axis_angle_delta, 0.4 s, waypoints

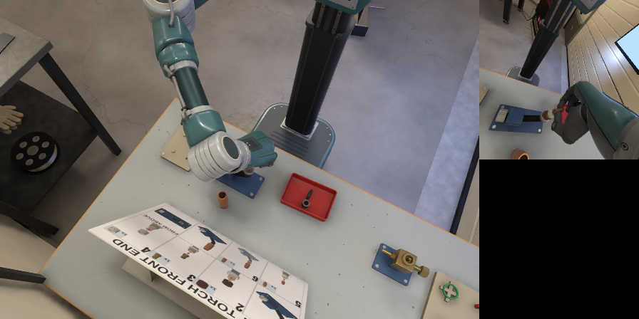R 509 37 154, -1 0 -100, -95 31 1, 0, tips 18 35 106, 19 55 108, 6 44 70, -10 40 62, -21 39 56. Camera 801 180 863, -36 -21 -91, -50 86 -1

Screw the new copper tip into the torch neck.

position: 0.4 -0.2 0.0; rotation: -0.01 -0.01 -1.00 48.9; thumb: 0.0 0.7 -0.3; index: 0.1 -0.8 -0.4; middle: 0.0 0.0 -0.4; ring: 0.0 0.0 -0.4; little: 0.0 0.0 -0.3
